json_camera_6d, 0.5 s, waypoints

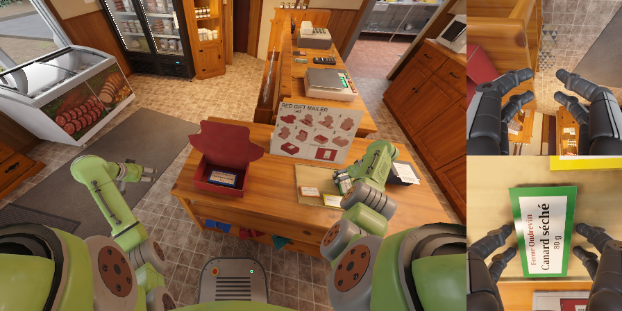R 584 141 808, 0 62 79, -98 -14 11, 86, tips 19 -51 146, 18 51 147, -18 51 147, -18 -51 146. L -380 83 701, 15 17 97, -97 -15 18, 30, tips 18 23 147, 18 -23 147, -18 -23 147, -18 23 147. Base. Head 0 52. Camera 1602, 0 -62 -79
{"right": {"position": [0.584, 0.141, 0.808], "rotation": [-0.175, 0.773, -0.610, -0.985, -0.137, 0.109], "gripper": 0.086, "thumb": [0.019, -0.051, 0.146], "index": [0.018, 0.051, 0.147], "middle": [-0.018, 0.051, 0.147], "ring": [-0.018, -0.051, 0.146]}, "left": {"position": [-0.380, 0.083, 0.701], "rotation": [-0.178, 0.973, -0.144, -0.972, -0.151, 0.178], "gripper": 0.030, "thumb": [0.018, 0.023, 0.147], "index": [0.018, -0.023, 0.147], "middle": [-0.018, -0.023, 0.147], "ring": [-0.018, 0.023, 0.147]}, "base": [0.000, 0.000, 0.000], "head": [0.000, 0.902]}

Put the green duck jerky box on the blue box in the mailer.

{"right": {"position": [0.585, 0.142, 0.809], "rotation": [-0.175, 0.772, -0.610, -0.985, -0.137, 0.109], "gripper": 0.079, "thumb": [0.019, -0.047, 0.146], "index": [0.018, 0.046, 0.147], "middle": [-0.018, 0.046, 0.147], "ring": [-0.018, -0.045, 0.146]}, "left": {"position": [-0.380, 0.083, 0.701], "rotation": [-0.177, 0.973, -0.144, -0.972, -0.150, 0.180], "gripper": 0.030, "thumb": [0.018, 0.023, 0.147], "index": [0.018, -0.023, 0.147], "middle": [-0.018, -0.023, 0.147], "ring": [-0.018, 0.023, 0.147]}, "base": [0.000, 0.000, 0.000], "head": [0.001, 0.902]}
